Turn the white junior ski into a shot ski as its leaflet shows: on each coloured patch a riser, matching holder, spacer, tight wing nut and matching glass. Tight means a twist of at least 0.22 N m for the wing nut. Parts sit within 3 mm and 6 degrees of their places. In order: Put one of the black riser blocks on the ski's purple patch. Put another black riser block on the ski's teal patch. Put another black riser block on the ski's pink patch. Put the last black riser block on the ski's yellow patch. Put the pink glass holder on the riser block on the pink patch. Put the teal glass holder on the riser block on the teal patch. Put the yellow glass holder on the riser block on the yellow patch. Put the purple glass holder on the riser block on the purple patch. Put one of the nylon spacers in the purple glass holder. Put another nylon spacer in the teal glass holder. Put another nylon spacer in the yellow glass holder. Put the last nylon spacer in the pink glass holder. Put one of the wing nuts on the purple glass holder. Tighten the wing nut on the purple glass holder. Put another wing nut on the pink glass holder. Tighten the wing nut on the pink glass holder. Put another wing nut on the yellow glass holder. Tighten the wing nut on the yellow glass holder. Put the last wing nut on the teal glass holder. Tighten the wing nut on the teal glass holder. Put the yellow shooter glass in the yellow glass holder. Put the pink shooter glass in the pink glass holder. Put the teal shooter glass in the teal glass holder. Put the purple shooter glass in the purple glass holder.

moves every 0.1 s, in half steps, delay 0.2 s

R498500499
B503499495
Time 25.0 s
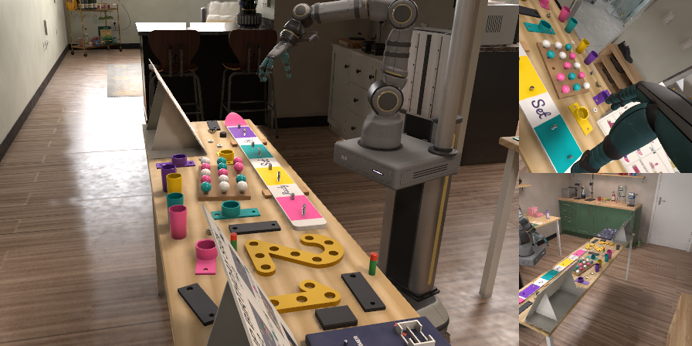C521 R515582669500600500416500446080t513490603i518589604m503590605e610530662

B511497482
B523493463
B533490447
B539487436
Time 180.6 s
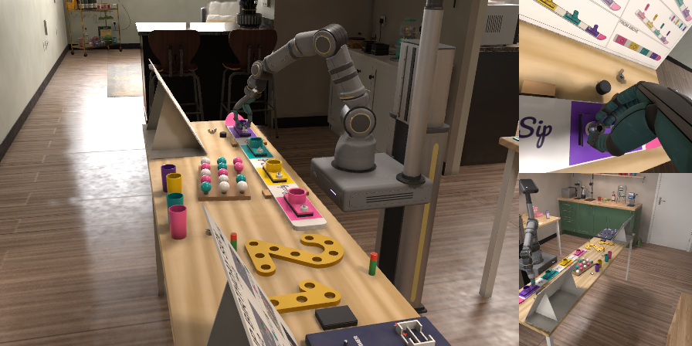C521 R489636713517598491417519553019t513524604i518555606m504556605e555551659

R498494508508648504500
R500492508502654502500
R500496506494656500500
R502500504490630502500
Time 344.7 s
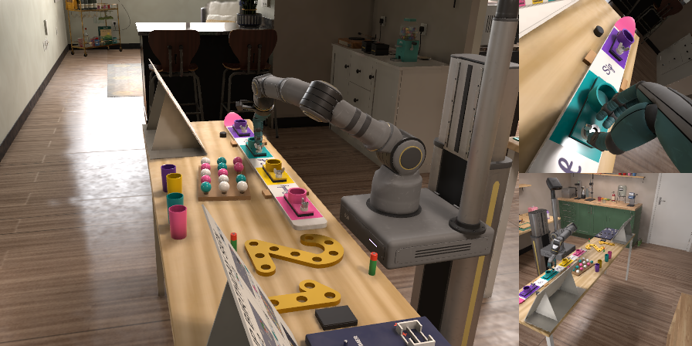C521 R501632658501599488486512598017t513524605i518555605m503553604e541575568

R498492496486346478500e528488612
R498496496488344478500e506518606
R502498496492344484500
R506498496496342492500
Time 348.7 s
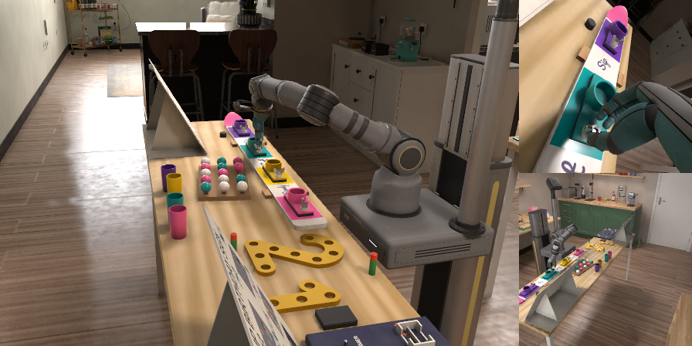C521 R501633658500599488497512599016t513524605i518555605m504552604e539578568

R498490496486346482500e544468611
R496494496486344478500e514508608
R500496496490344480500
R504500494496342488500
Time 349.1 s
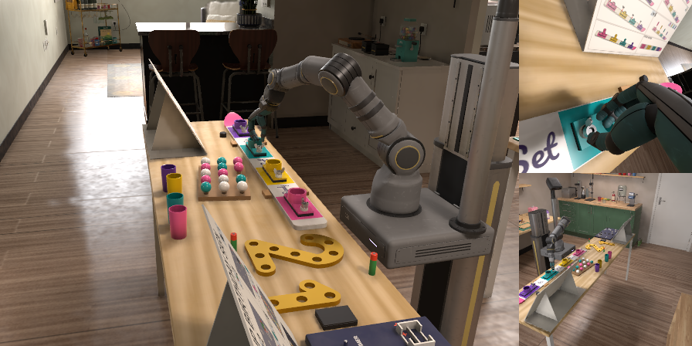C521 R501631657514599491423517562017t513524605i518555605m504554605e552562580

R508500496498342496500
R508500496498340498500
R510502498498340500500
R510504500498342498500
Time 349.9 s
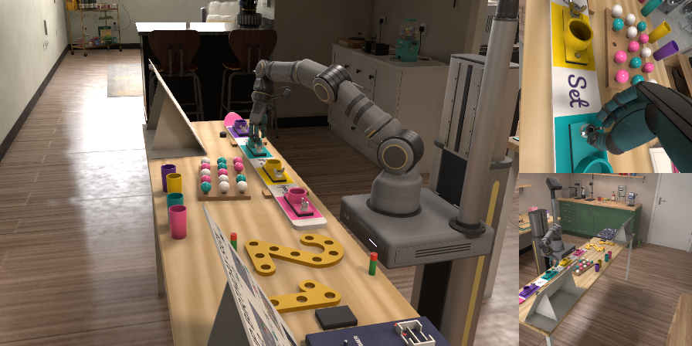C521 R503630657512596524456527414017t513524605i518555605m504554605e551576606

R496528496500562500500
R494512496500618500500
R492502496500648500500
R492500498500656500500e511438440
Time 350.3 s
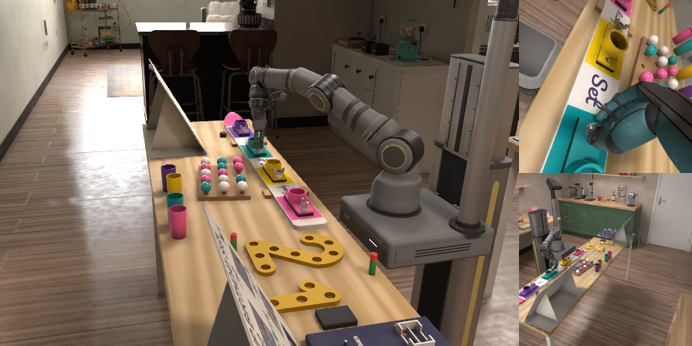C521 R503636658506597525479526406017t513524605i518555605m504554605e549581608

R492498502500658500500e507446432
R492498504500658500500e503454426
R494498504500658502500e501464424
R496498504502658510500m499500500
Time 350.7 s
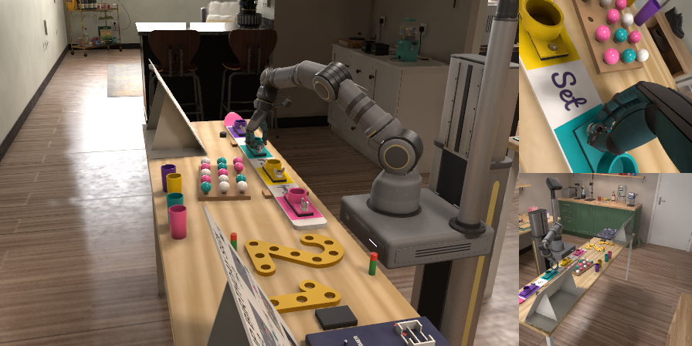C521 R502636657523596513416526453018t512524605i518555605m504555605e550571600

R498496504508654522500
R500496504514654526500e494482392
R502496504516654520500
R500498506512656510500
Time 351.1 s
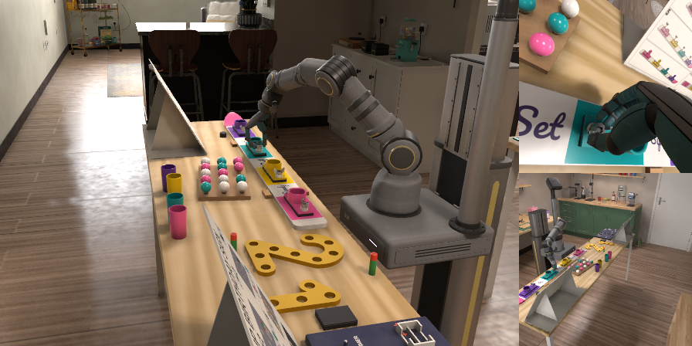C521 R501636657521597492410523536018t512524605i518555605m503555606e551565587

R500496506508656504500m500498499e414612410
R498496508502656500500
R500496506494656500500m500498499
R502500506490632500500m500497499
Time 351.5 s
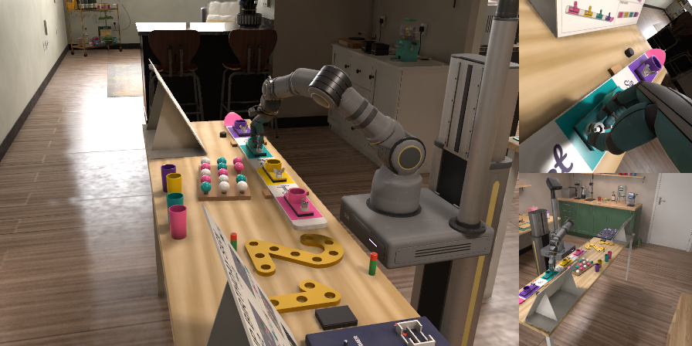C521 R501636658504599488468513594018t513524605i518555605m503556606e543572570

R504502504492586502500
R502502502496540500500
hold
hold
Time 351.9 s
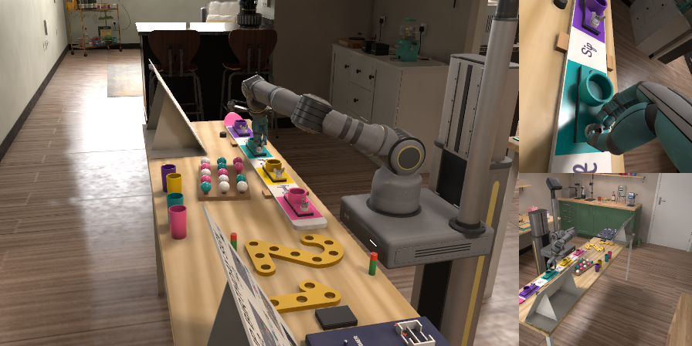C521 R501636659493599485541516590019t512524605i518555605m503555605e534587572

hold
R498490496506452500500e511476470
R496482494512402498500m501497499e529444451
R496472492512360500500e553404457
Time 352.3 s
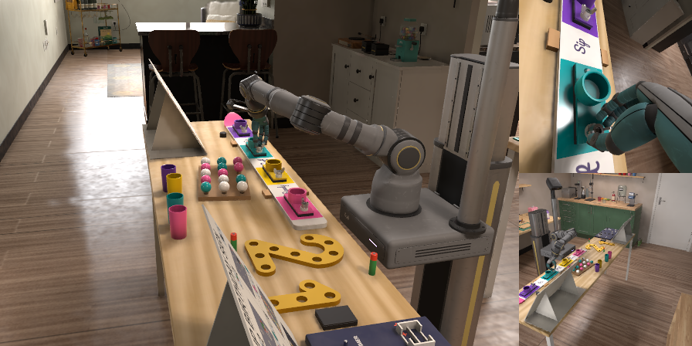C521 R501636659493599485546516587019t512523605i518555605m503555605e533588573

R500470492508346500500m500501500
R502474494502344500500
R502482494498344496500
R498488496490346488500e562440605
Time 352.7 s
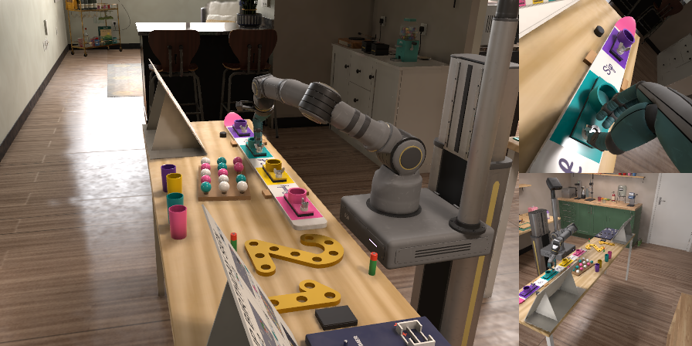C521 R501633658501599488486512598017t513524605i518555605m504553604e540576568

R496492496486346478500e526490612
R498496496488344478500e504518604
R502498496494342484500
R508500496496342492500
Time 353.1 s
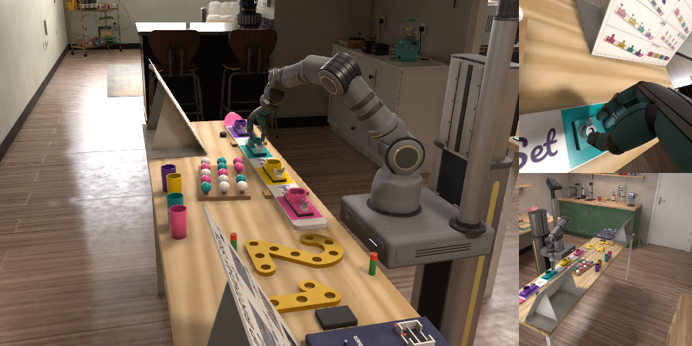C521 R501631657517598491417519553017t513524605i518555605m503554605e551563582

R508500496498342496500
R510502498498342498500
R510502500498340500500
R510506502498342500500
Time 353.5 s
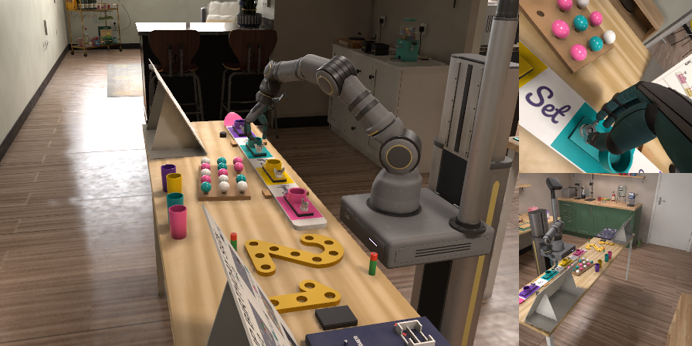C521 R502630657525596509408526470017t513524605i518555605m503554605e552568596

R510512502498350500500e481574552
R508528502498392500500
R504540500498448498500
R498534498500528498500
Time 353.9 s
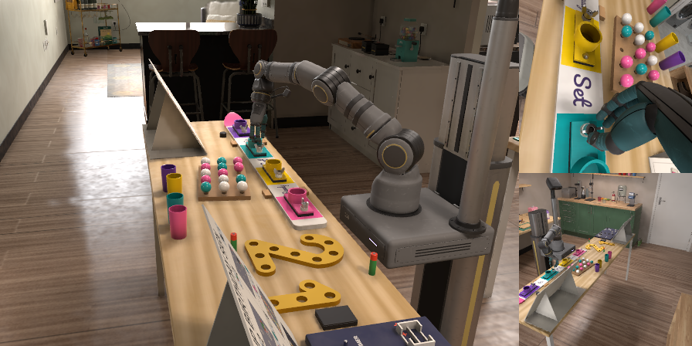C521 R503631658509596525465526410017t513524605i518555605m503554605e550577607

R494520496500592500500
R492506496502636500500
R492500498500654500500e511438442
R492498500500658500500
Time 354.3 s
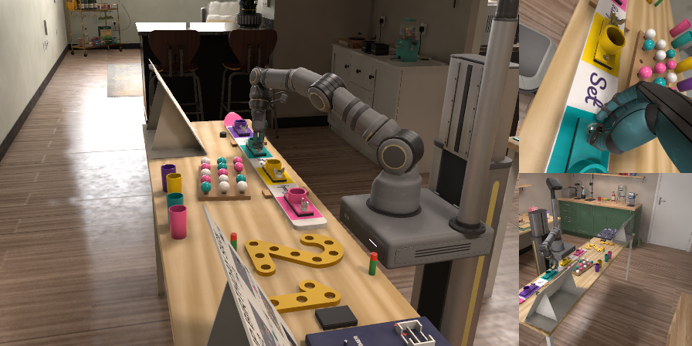C521 R503636658508597525471526408017t513524605i518555605m503554605e549580608

R492498502500658500500m500500501
R492498504500658502500
R494498504500658506500e499466422
R496498504504656518500m500499500
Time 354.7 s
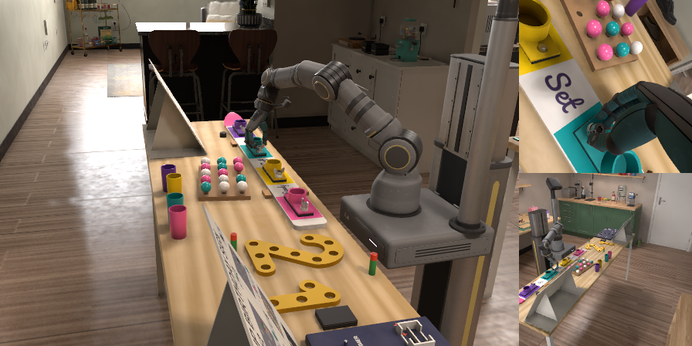C521 R502637657525596510411527463018t512524605i518555605m503555605e550570598

R500496504512654526500
R502498504516654524500e480502386
R502498504514654514500
R500498506510656506500m500498499
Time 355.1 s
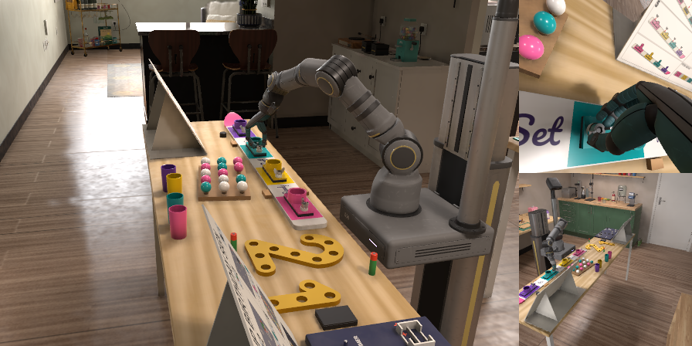C521 R501636657518598491413520546019t512524605i518555605m504555606e550564584

R498494506504656502500
R500496508498658500500
R502498506490650500500e443606529
R504502506490610500500m499497499
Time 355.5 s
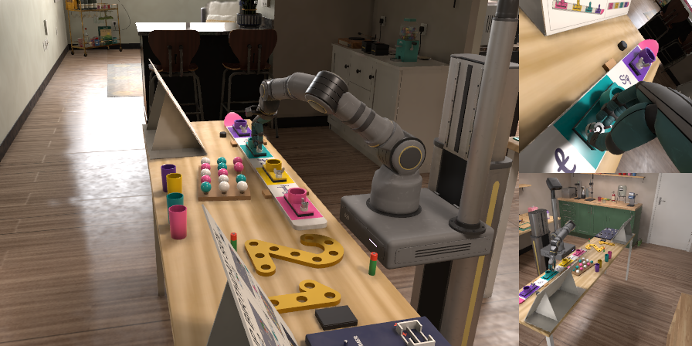C521 R501636658502599488479512597018t513524605i518555605m504556606e541575568

hold
R502502500498522500500
Rm500498499
hold
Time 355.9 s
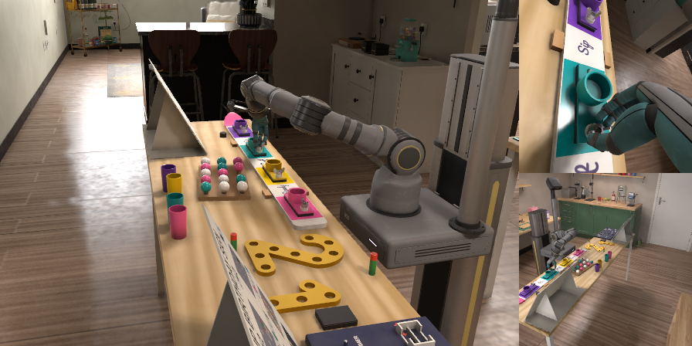C521 R501636659493599485544516588018t512524605i518555605m503555605e533588573

hold
R496490496506452498500
R496480494512402498500
R496470492512360500500e553402459
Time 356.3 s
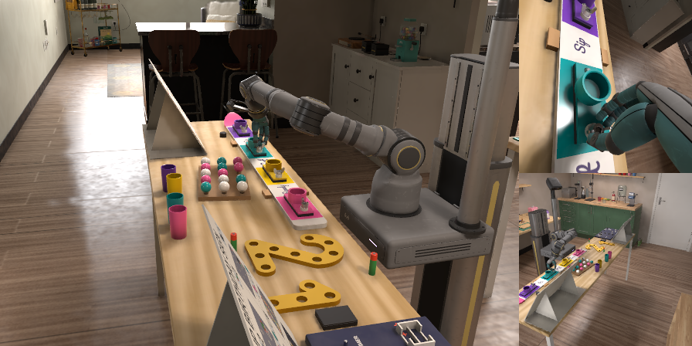C521 R501636659492599485546516587018t513524605i518555605m503555605e533589573

R500470492508346500500m500501500
R502476494502344500500
R502482496498344496500m500501501
R498488496490344488500e562440605
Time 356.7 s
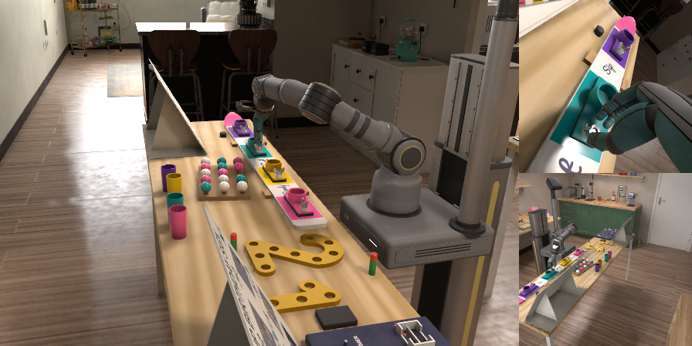C521 R501633658501599488486512598017t513524605i518555605m503553605e540576568

R496492496486346478500e526488612
R498496496488346478500e504518606
R502498496492344484500
R506500496496342492500
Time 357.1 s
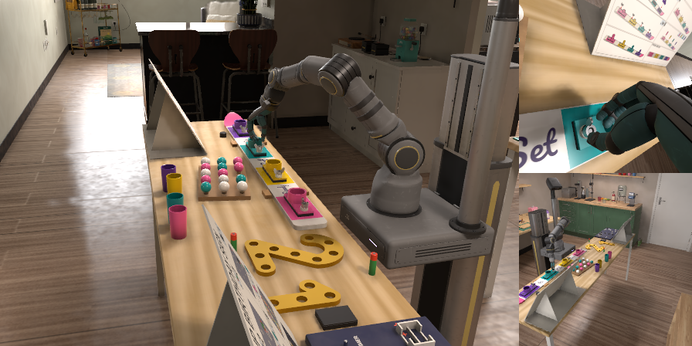C521 R501631657517598491417519553017t513524605i518555605m503554605e551563582

R508500496498340498500
R510500498498340498500
R510502500498342500500
R510506502498342500500
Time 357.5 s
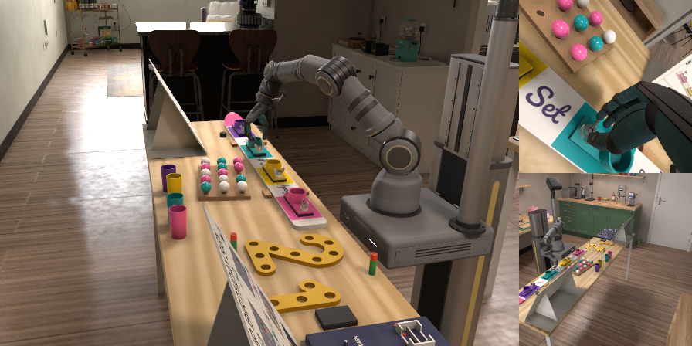C521 R502630657525596509408526470017t513524605i518555605m503554606e551568596

R510512502498350500500
R506528502498392500500e481558530
R504538500498448500500
R498536498500528500500
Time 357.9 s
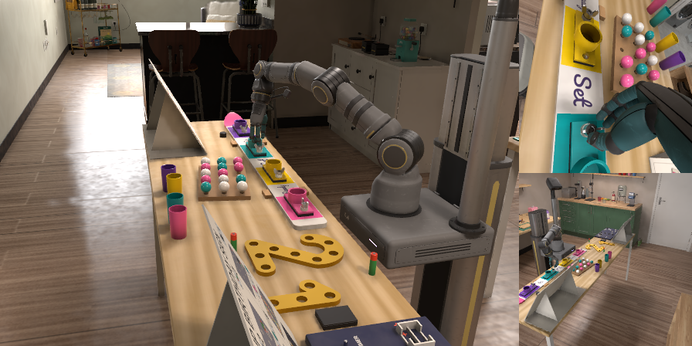C521 R503631658509597525466526410017t513524605i518555605m503554606e550578607

R494520496500592498500
R492506496502636498500
R492500496500654500500
R492498500500658500500e511442434
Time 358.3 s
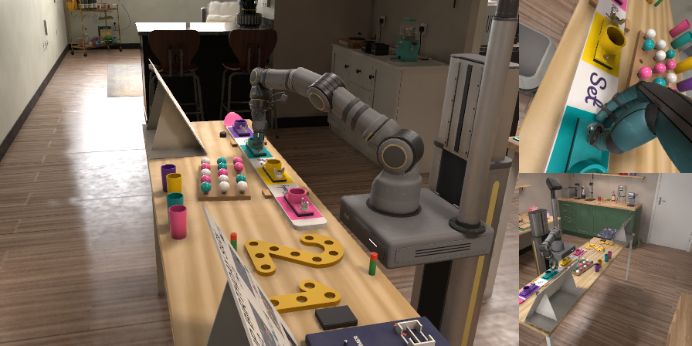C521 R503637658508597525471526408017t513524605i518555605m503554606e548580607

R492498502500658502500e507450430
R492498504500658502500e501460426
R494498506502658506500e499466420
R496496506504656516500m500500499
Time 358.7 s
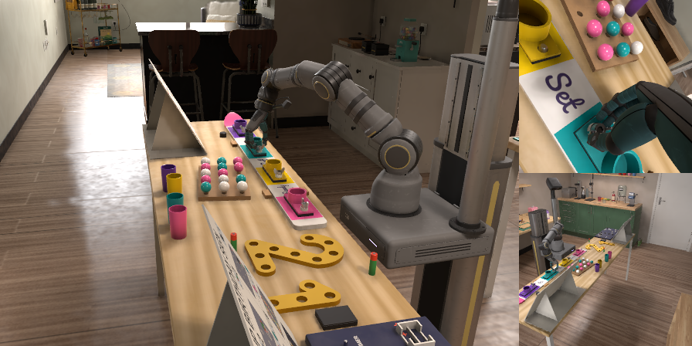C521 R502637657525596510411526463018t512524605i518555605m503555606e550570598

R500496504512654526500
R502496504516654524500e482502388
R502498504514654516500
R500496506510656506500
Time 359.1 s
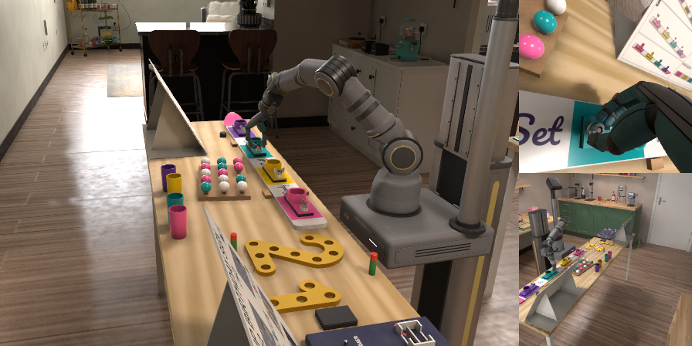C521 R501637657518598491413520546019t512524605i518555605m503556605e550565584

R498496506504656502500m500497499
R500496508498658500500e422628481
R502500508490650500500e443608529
R504502506490610500500m500497499e465572543
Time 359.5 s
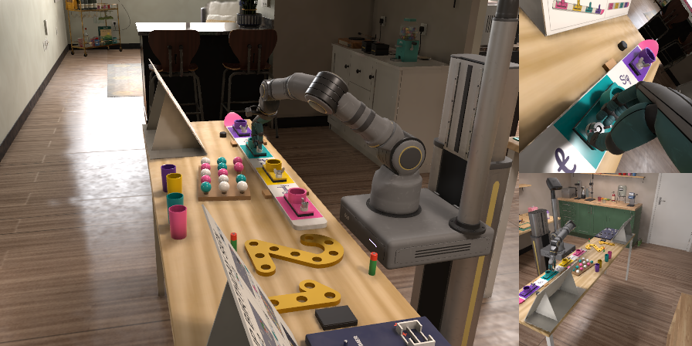C521 R501636658503599488479512597019t513524605i518555605m504556605e540575568

hold
R502500500498522500500m500497500
hold
hold
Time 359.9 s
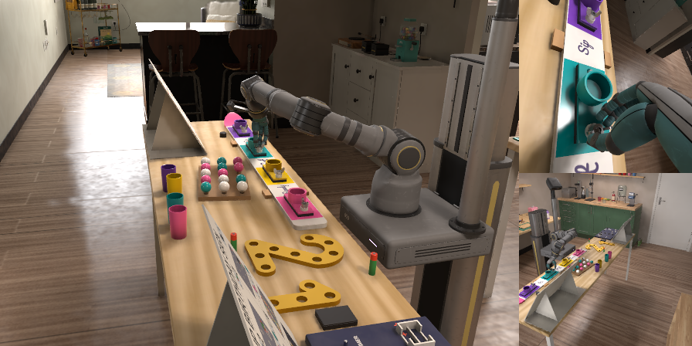C521 R501636659493599485544516588019t512523605i518555605m504555605e533589573

hold
R496496496508476498500
R496494494516450496500
R494490492524430496500
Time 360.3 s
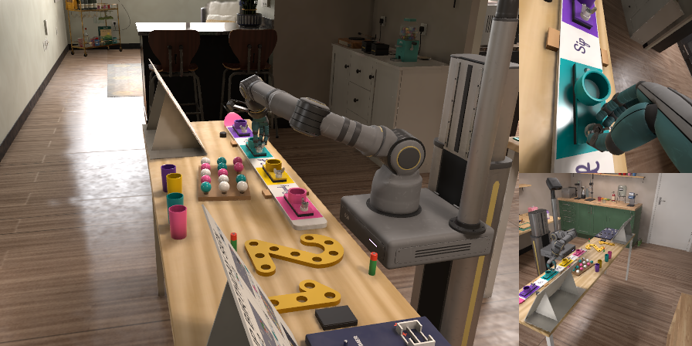C521 R501636659493599485546516587018t513523605i518555605m504554605e533589573

R496486492526418496500
R498480492520396498500m500501500e549418461
R500476492512372500500m500502500e580372507
R504480494504354500500
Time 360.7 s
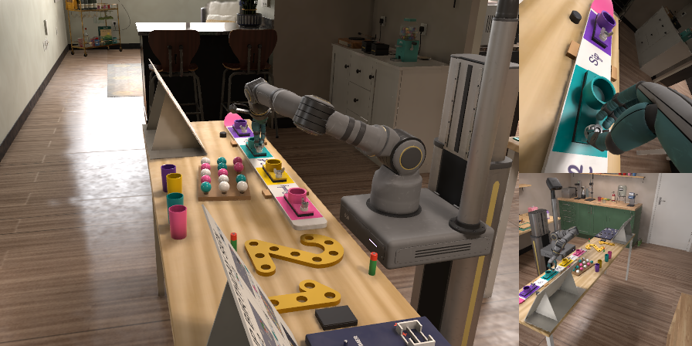C521 R501635658498600494516506598017t513524605i518555605m503553605e535585565

R506484494500346500500
R506486496502342500500
R504484496502342502500e572454627
R502484498500340496500
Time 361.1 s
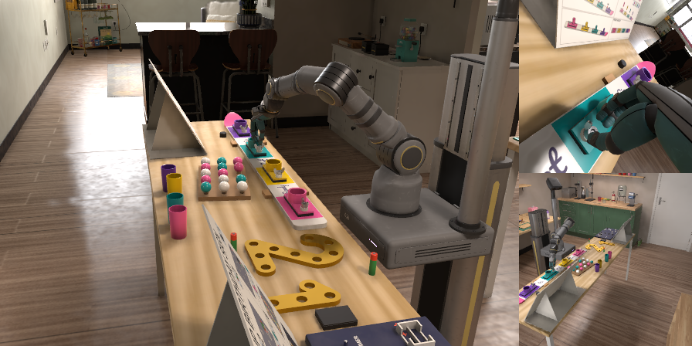C521 R501633657502600497445503583017t513524605i518555605m503554605e550564570

R500490500498342488500
R502496500500342480500
R504500500502344476500
R508502500508344476500
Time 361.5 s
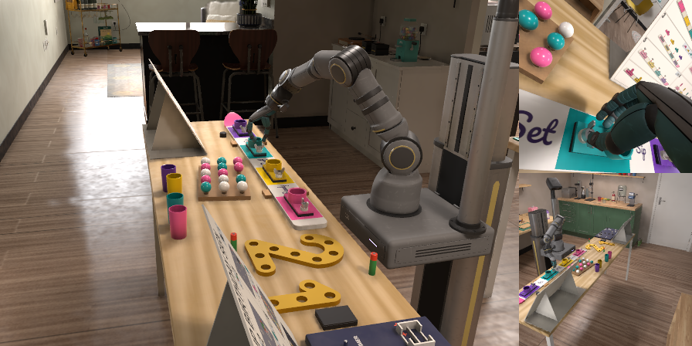C521 R502631657506600501401506510017t513524605i518555605m503555605e558560589

R508504500514346478500
R510508502514346484500e467584557
R508512502512354490500
R506528500506394494500
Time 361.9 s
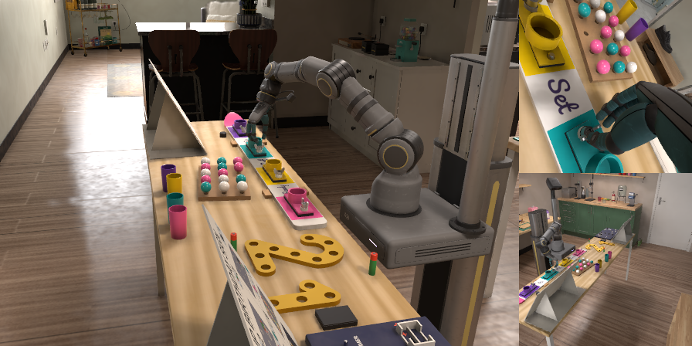C521 R502631657513598515430519431017t513524605i518555605m503555605e552572604

R502538500502448498500
R500534498498522500500
R496520498496582502500
R494506498490620504500
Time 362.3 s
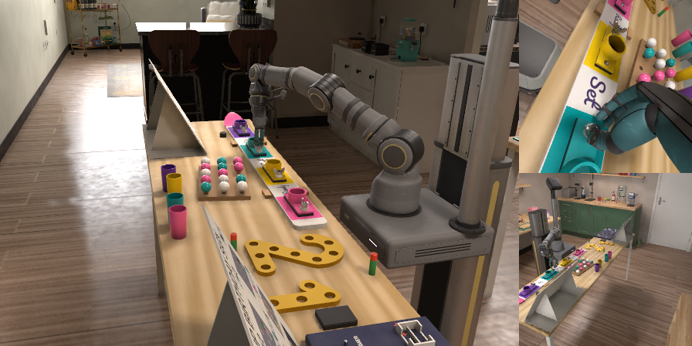C521 R503634658503597525487526404017t513524605i518555605m503555605e548582609

R496500498486636508500e519442462
R496498498484638514500
R496498500486638520500i500498500
R496498500490638524500t501506499m500499500
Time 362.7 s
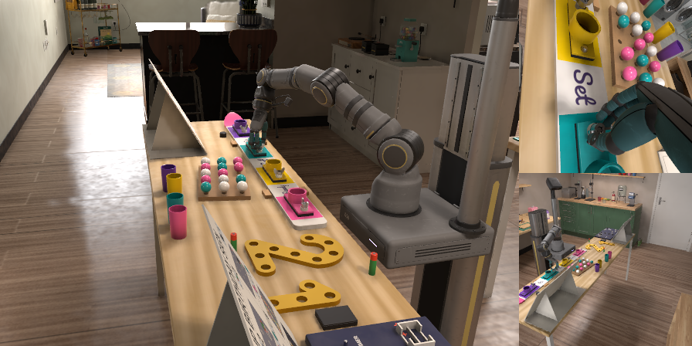C521 R503637657513598517440521423018t512524605i518555605m504555605e550576606

R496498500494640524500t502511497i500495499m500497499e535430419
R498500498498640520500t502515495i500493497m500495498
R496500498502640514500t502512496i500495498
R494502500502640508500t501509498
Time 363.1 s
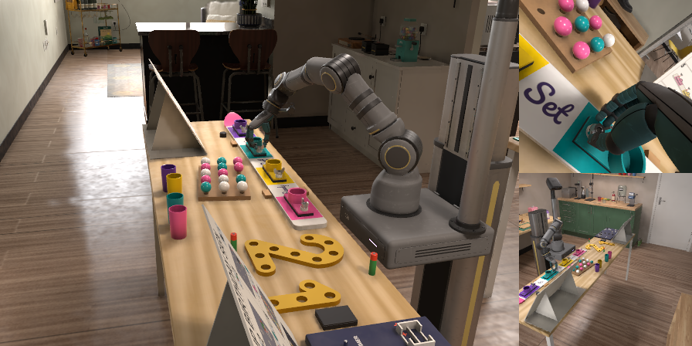C521 R502637657508600501401508487016t512525604i518553605m504555605e555564595

R492502502502640504500m500496499e458518387
R492500504504638502500
R492498506504634500500t502506498
R494496506506626498500t502505499i500500501m500497500
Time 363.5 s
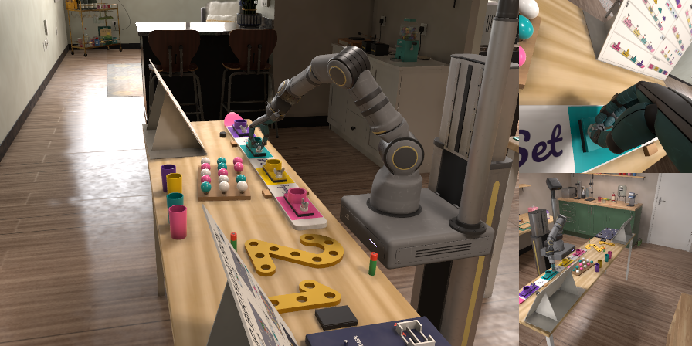C521 R502637657501600497421503562009t512530603i518549603m504554605e556559580

R494496508504620498500t503503499i500501501
R496498506504612498500t504503499i500503501m500498499
R498498506502604496500t506503500i500503501
R502500506502594496500t505503500m499497499
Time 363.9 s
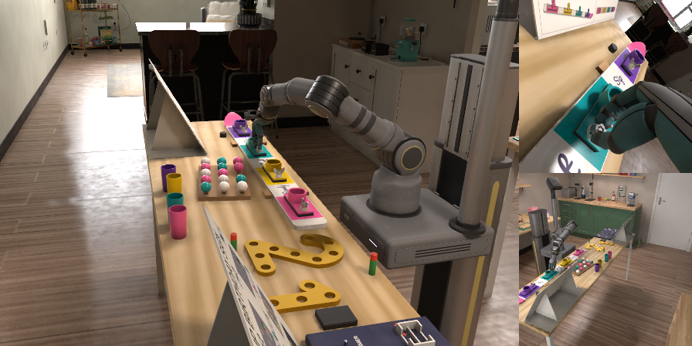C521 R501637658499600498482502598011t509527604i518548604m504555606e540577563

R502500504502584496500i500502501m499497499e469570541
R504500504502572498500t507503500
R504500502500560498500t508503500
R504500500500540498500t509502500
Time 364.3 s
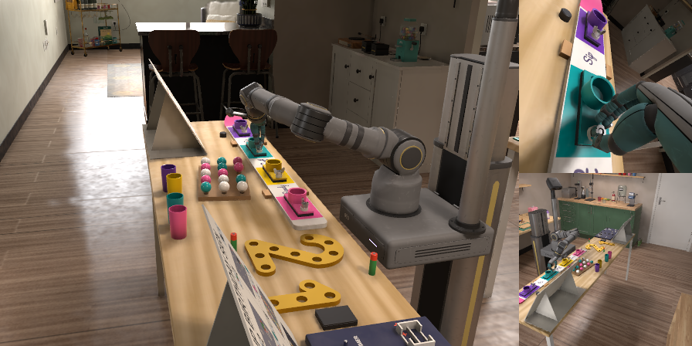C521 R500637659499600499535501594015t505525604i518551605m505555606e533592565

R504500500i500501500m498497499
hold
hold
Rt510504500i500499500
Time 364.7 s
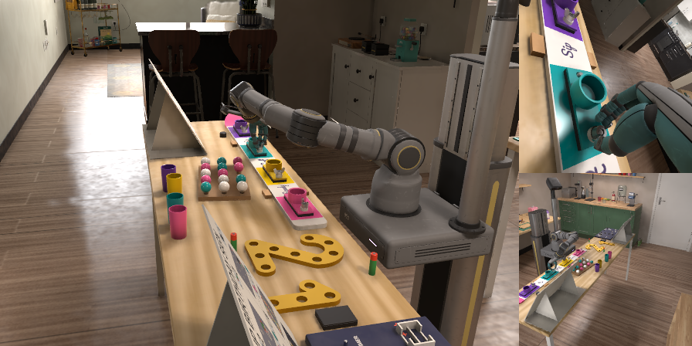C521 R501637659500600500558500581017t503524604i518552605m505555606e531596571

Rt510506500m498497499
R502498496496478500500t510505500m499497499
R502496494494432500500t509503501i500501500m499498500
R504482494494414500500t509500501i500502500m499499499e525442446
R502460496498432500500i500503500m499500499
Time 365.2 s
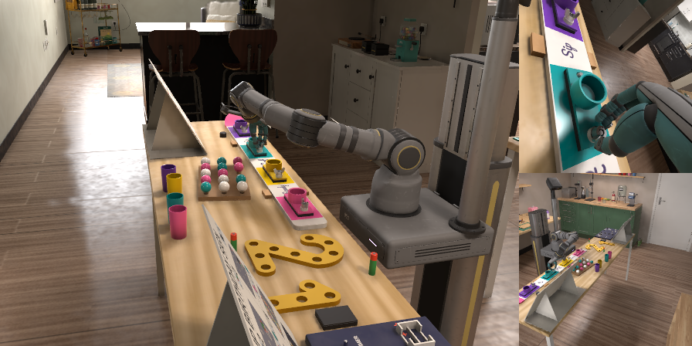C521 R501637659499600499554501584016t503525604i518552605m505555606e531596571

R490444480500454500500t507495500i500506500m499505499
R469442451500454500500t505488500i500511500m499511499
R446454417500440500500t502484500i500515500m499515500
R434468395502428500500t500487500i500512500
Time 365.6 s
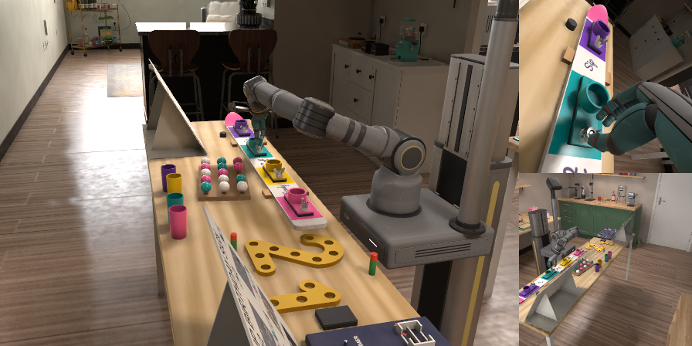C521 R500631658500600497519503598021t512522604i518556605m504557605e534587564

R426480383502424500500t499493500e549454435
R424486379500422500500i500503500e551456445
R424488377500420500500e549456459
R424490377500420500500
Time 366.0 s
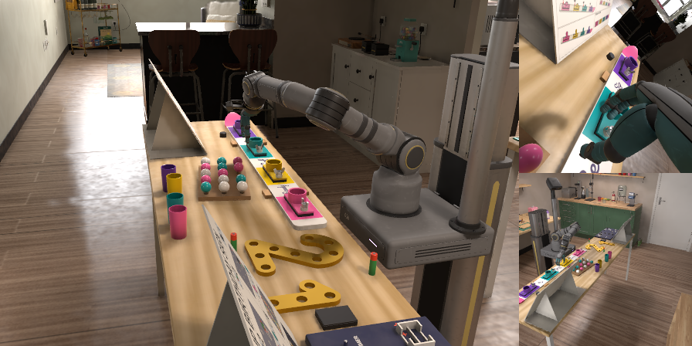C521 R490625641501600498480502598048t513508605i518570605m503570605e541579554

R424490379500420502500
R424490379500420502500
R422488379500420502500
R422488379500420502500
